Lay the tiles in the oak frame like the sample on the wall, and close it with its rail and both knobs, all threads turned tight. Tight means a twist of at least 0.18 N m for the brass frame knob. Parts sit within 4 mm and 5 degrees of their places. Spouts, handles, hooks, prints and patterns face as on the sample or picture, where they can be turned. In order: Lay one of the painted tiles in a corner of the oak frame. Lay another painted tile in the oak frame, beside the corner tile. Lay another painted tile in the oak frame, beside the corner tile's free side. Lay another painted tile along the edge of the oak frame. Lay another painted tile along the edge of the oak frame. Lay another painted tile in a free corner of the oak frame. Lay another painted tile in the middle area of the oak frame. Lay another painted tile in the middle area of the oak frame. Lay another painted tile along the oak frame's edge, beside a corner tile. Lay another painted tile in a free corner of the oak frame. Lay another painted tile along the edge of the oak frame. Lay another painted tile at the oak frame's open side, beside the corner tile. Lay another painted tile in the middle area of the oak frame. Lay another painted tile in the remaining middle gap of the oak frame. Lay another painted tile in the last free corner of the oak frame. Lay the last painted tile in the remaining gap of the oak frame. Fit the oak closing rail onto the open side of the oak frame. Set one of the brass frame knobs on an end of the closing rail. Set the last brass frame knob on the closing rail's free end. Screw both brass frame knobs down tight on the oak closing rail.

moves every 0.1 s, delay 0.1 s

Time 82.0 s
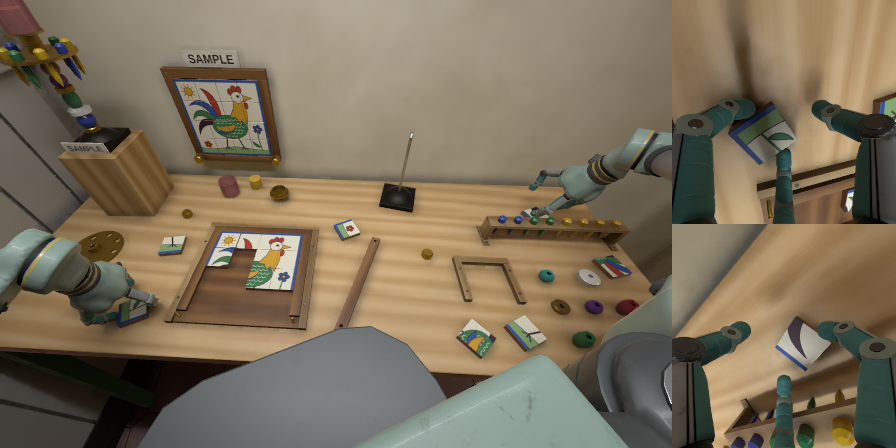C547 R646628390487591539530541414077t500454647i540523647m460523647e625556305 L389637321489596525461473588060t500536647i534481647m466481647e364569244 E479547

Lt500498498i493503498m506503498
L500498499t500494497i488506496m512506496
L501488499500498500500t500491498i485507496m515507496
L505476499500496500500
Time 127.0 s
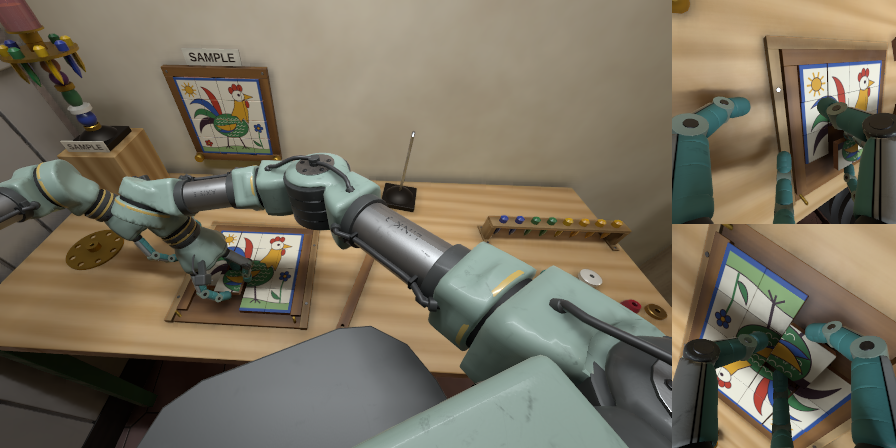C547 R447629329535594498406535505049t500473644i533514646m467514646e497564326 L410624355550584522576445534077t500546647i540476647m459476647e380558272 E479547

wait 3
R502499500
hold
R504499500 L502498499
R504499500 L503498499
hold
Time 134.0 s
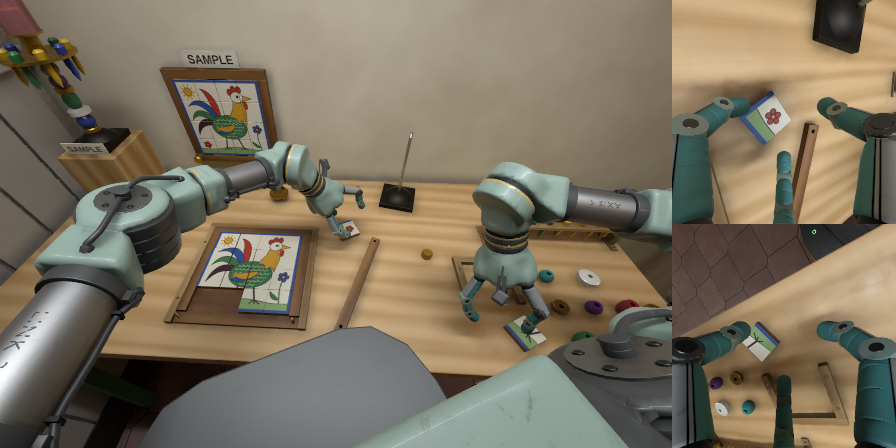C547 R579620306522592467453539579077t500454647i540523647m459524647e630562297 L509627375550584522577446534077t500546647i540476647m459476647e440561305 E479547

R513502496499503500500e509493486 L502500499
R512502496e507494488 L502500499
R510502496500502500500e505497490
R509502496e504499491
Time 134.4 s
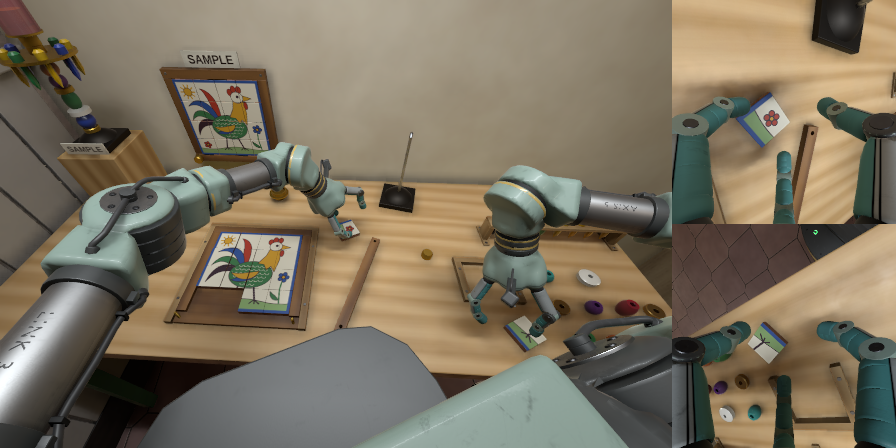C547 R583621306521592466455540580077t500454647i540523647m459524647e632559292 L510627375550584522577446534077t500546647i540476647m459476647e441562305 E479547

R508502497e505500491
R508502498500501500500e505506490
R508501498e503513490 L499498498
R509501497500502500500e503519487
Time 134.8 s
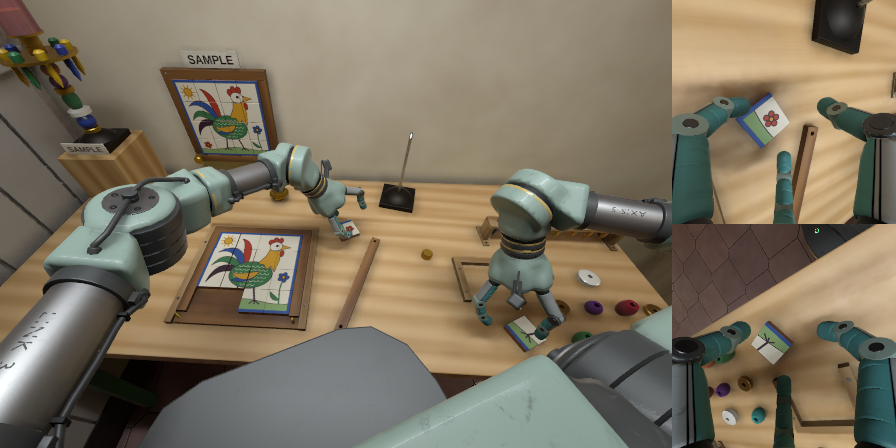C547 R586622305520592465456540581077t500454647i540523647m459524647e633561289 L510627375550584522577446534077t500546647i540476647m459476647e441562305 E479547

R509501496e503517487
R509502496500502500500e503515487
R508502496
R508502496500502500500
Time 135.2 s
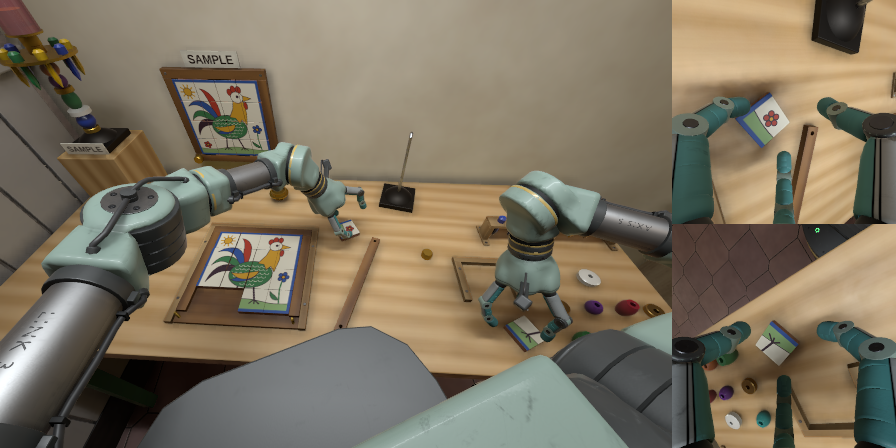C547 R588624305519592465458540581077t500454647i540523647m459524647e634567284 L509627375550584522577446534077t500546647i540476647m459476647e441561305 E479547

R508501497
R508501497
R508501497500501500500
R508502497
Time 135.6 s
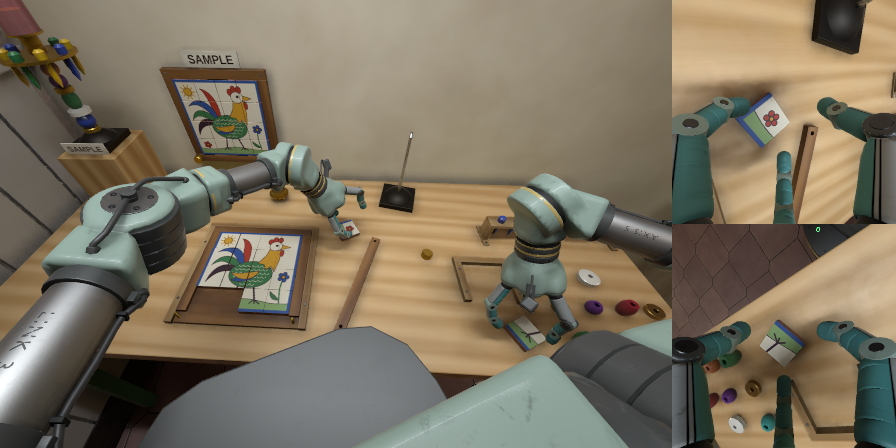C547 R591624304518592465459540582077t500454647i540523647m459524647e635569281 L509627375550584522577446534077t500546647i540476647m459476647e441562305 E479547

R508502497500502500500e500508492
R508502497
R510503496500502500500
R518506494499503500500
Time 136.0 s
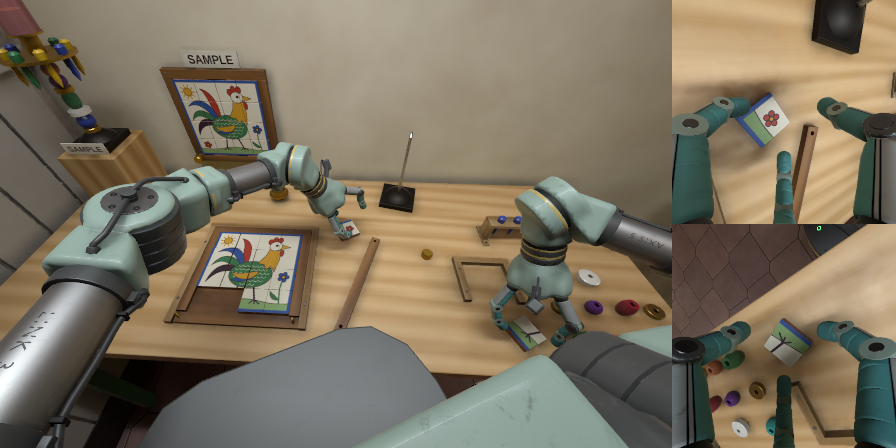C547 R594626303517592464460540583077t500454647i540523647m459524647e636572277 L509627375550584522577446534077t500546647i540476647m459476647e441562305 E479547

R522507494499504500500e505500480
R518505495
hold
hold
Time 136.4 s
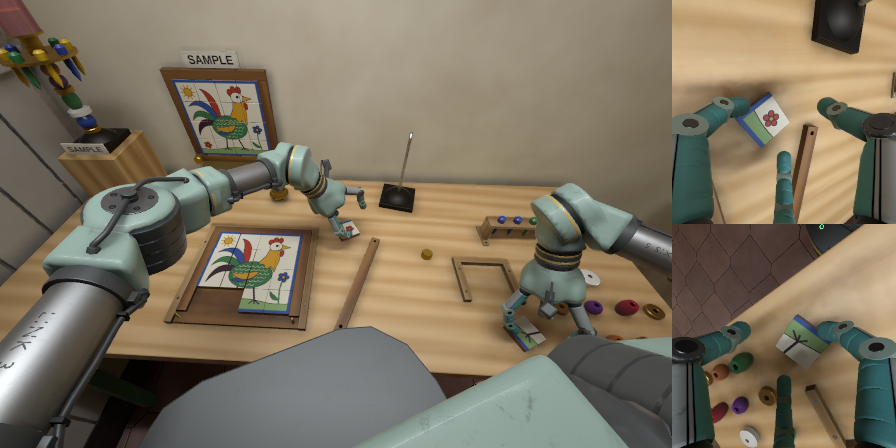C547 R600628302516591463463541584077t500454647i540523647m459524647e637572271 L509627375550584522577446534077t500546647i540476647m459476647e441562305 E479547

hold
hold
hold
R499498498
R498498497 L498498497
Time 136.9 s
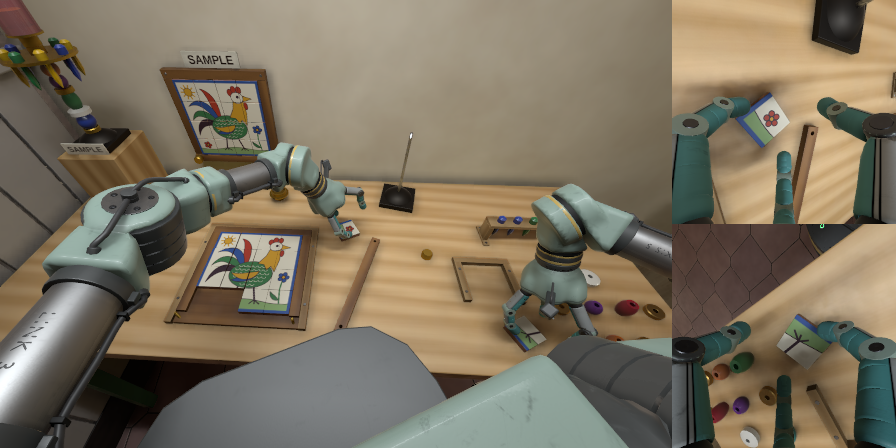C547 R600628302516591463463541584077t500454647i540523647m459524647e637572271 L509627375550584522577446534077t500546647i540476647m459476647e441562305 E479547

R497498497
hold
hold
hold
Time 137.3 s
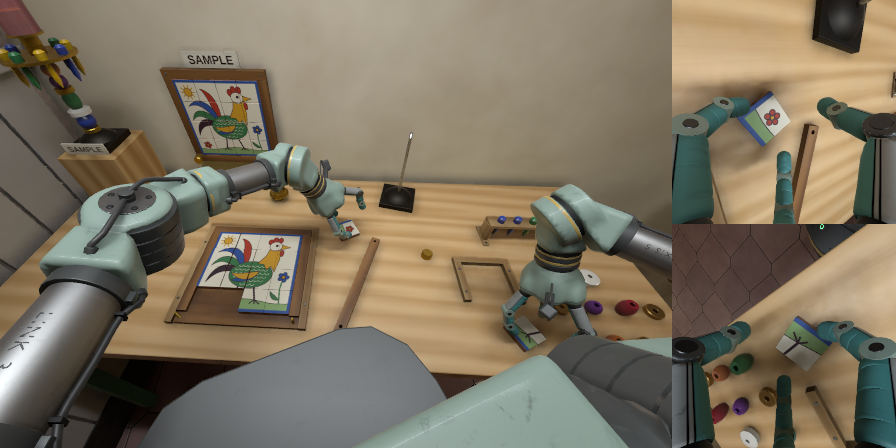C547 R599628302516591463463541584077t500454647i540523647m459524647e637572272 L509627375550584522577446534077t500546647i540476647m459476647e440562305 E479547

L503505500
L506513502
L509518502
L508518503
L507513501
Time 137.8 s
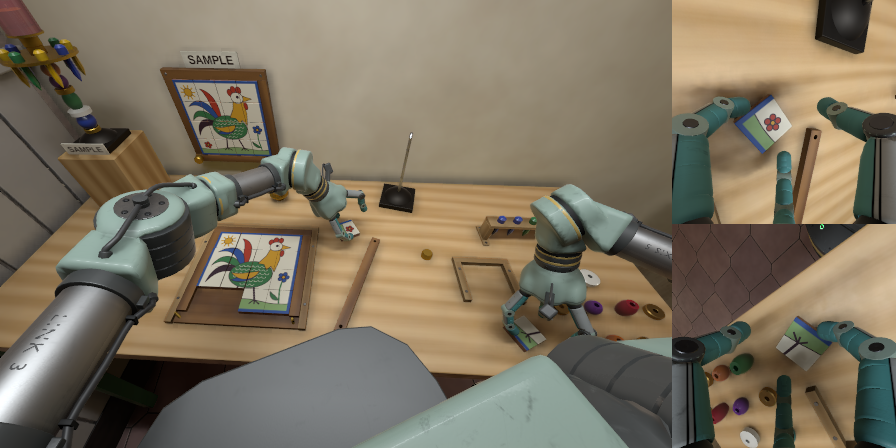C547 R599628302516591463463541584077t500454647i540523647m459524647e637572272 L511632376550584522577446534077t500546647i540476647m459476647e445566305 E479547

L504509500500500500500
hold
hold
hold
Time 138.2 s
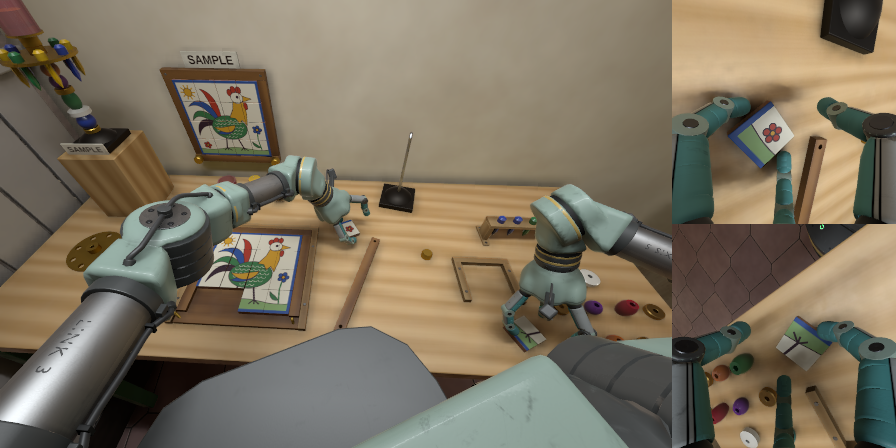C547 R599628302516591463463541584077t500454647i540523647m459524647e637572272 L513635377550584522577446534077t500546647i540477647m459477647e448568304 E479547

L500501498t500496500i496502500m504502500
L500502498t500488500i490506500m511506500
Lt500488500i490506500
L499502498t500496500i497501500m504501500
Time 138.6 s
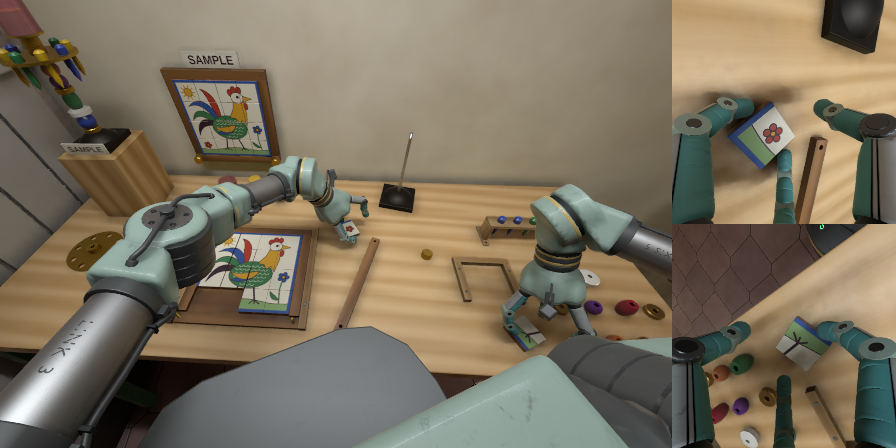C547 R599628302516591463463541584077t500454647i540523647m459524647e637572272 L513636377550584522577446534061t500537647i534481647m466481647e449568304 E479547

L499500498t500498499i495502499m505502499
L499497498t500495498i489505497m510504497
L498487498500499500500t500489497i484508495m516507495
L495475496500497500500
L485464490500493501500
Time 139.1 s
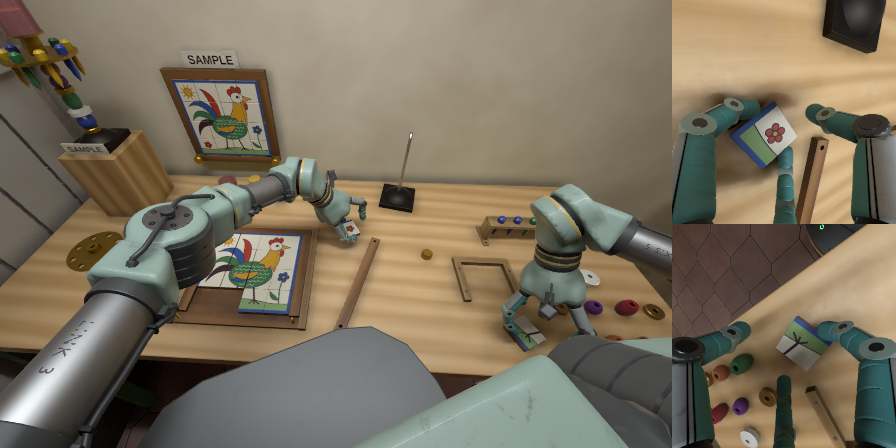C547 R599628302516591463463541584077t500454647i540523647m459524647e637572271 L512635376549584522577446535052t500529645i533485646m467485646e447566304 E479547

L474460481499489502500t500499499i485503496
L462460473498484503500
L451463465498480503500
L443470460497477503500
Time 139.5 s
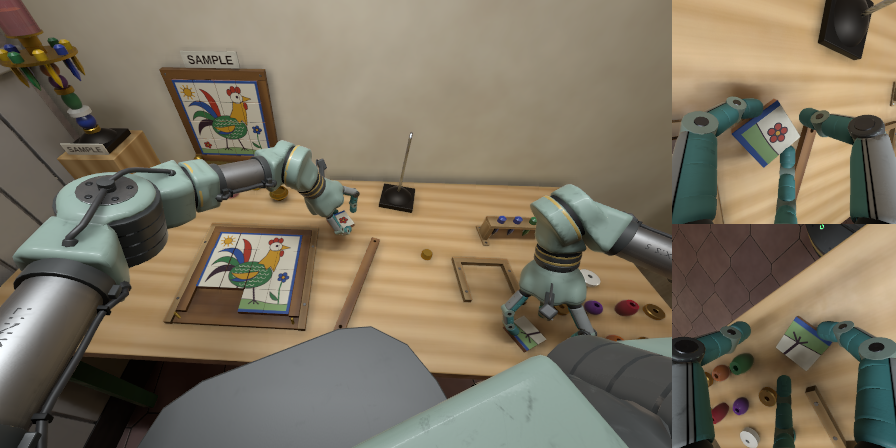C547 R599628302516591463463541584077t500454647i540523647m459524647e637572271 L503622371544586528572448546049t500526643i533487645m467486646e429550303 E479547

L438478456496475503500e448447479
L437487454495473503500
L435493454494472504500
L434498454494472503500
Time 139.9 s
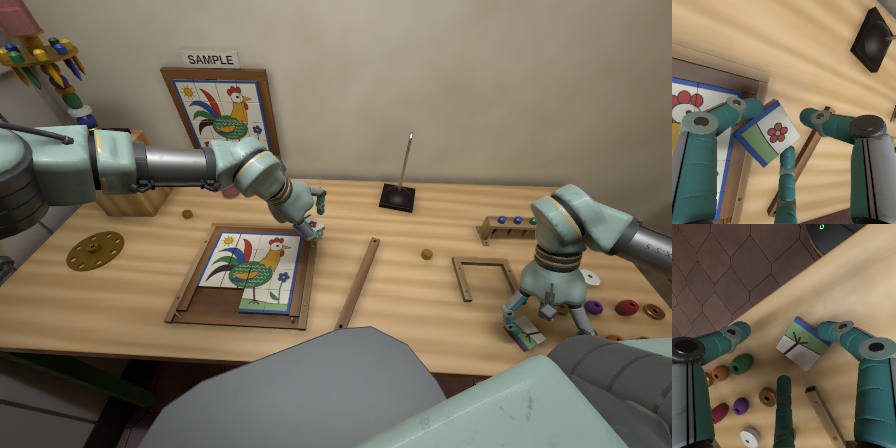C547 R599628302516591463463541584077t500454647i540523647m459524647e637572272 L482615357531588536557453567049t500527643i533487645m467486646e411533295 E479547

L433501455494472503500
L433506454494473503500
L434510455494473502500
L436517456494475502500e462501471
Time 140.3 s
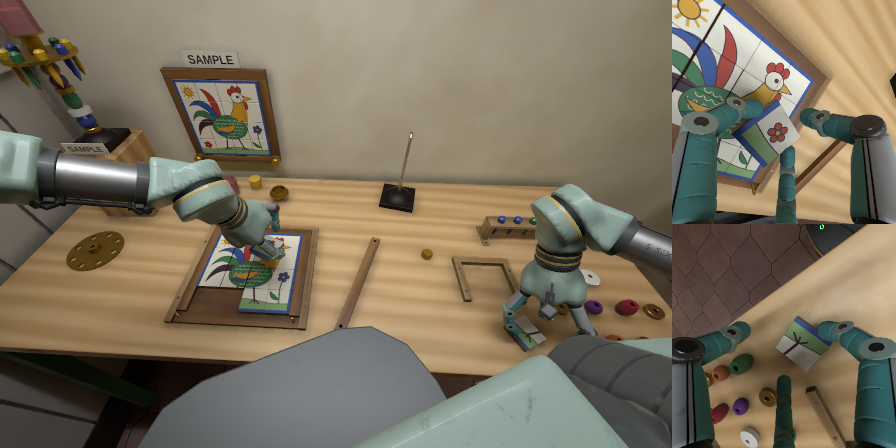C547 R599628302516591463463541584077t500454647i540523647m459524647e637572272 L459616342516591538534459585049t500527643i533487645m467486646e396528285 E479547

L439524458495477501500e465509473
L448528463496481501500
L459525471497485501500
L473518480498491501500
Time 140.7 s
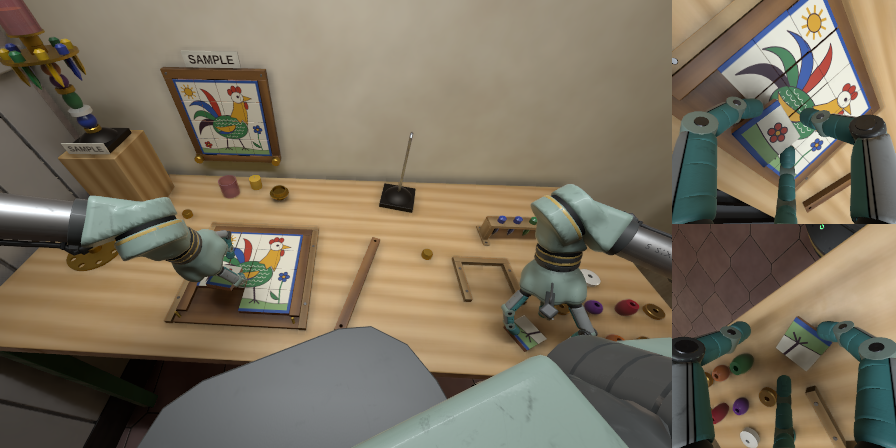C547 R600628302516591463463541584077t500454647i540523647m459524647e638572272 L439624329505593535511464593049t500527643i533487645m467486646e384532276 E479547

L486509490498495501500
hold
hold
hold
